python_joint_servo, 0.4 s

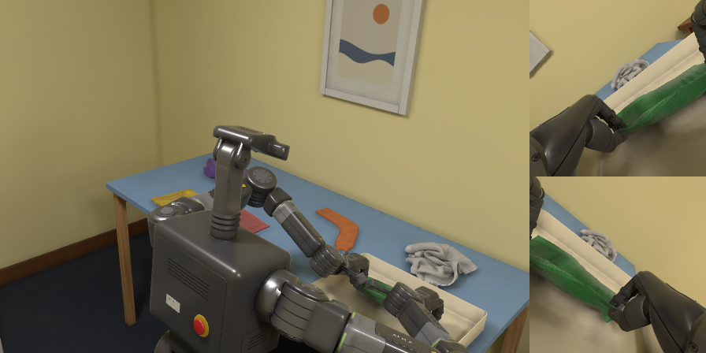R joints 67 66 -77 122 -164 58 -104, 535 -265 827, 36 0 -93, 93 -1 36, 0, tips 17 34 124, 22 50 125, 5 48 125, -12 47 122, -27 49 110. L joints 101 5 -114 101 31 -82 113, 535 -61 828, 36 0 -93, -93 0 -36, 1, tips 17 -35 125, 22 -52 126, 6 -50 126, -12 -47 122, -28 -49 109. Torso joints 209. Base. Camera -592 -732 1721, 66 64 -40, 71 -71 3
right.servo_j([1.169, 1.148, -1.338, 2.128, -2.861, 1.017, -1.818])
right.gripper.move(0.000)
right.move_thumb(0.017, 0.034, 0.124)
right.move_index(0.022, 0.050, 0.125)
right.move_middle(0.005, 0.048, 0.125)
right.move_ring(-0.012, 0.047, 0.122)
right.move_little(-0.027, 0.049, 0.110)
left.servo_j([1.764, 0.087, -1.988, 1.769, 0.536, -1.429, 1.975])
left.gripper.move(0.001)
left.move_thumb(0.017, -0.035, 0.125)
left.move_index(0.022, -0.052, 0.126)
left.move_middle(0.006, -0.050, 0.126)
left.move_ring(-0.012, -0.047, 0.122)
left.move_little(-0.028, -0.049, 0.109)
torso.move(0.209)
base.move(0.000, 0.000, 0.000)

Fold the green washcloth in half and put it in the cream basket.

right.servo_j([0.575, 0.970, -0.637, 2.139, -2.860, 1.101, -2.190])
right.move_thumb(0.019, 0.065, 0.110)
right.move_index(0.018, 0.030, 0.116)
right.move_middle(0.005, 0.039, 0.121)
right.move_ring(-0.012, 0.048, 0.122)
left.servo_j([1.754, 0.077, -2.011, 1.781, 0.534, -1.437, 2.003])
left.gripper.move(0.000)
left.move_thumb(0.019, -0.068, 0.110)
left.move_index(0.018, -0.031, 0.116)
left.move_middle(0.005, -0.040, 0.121)
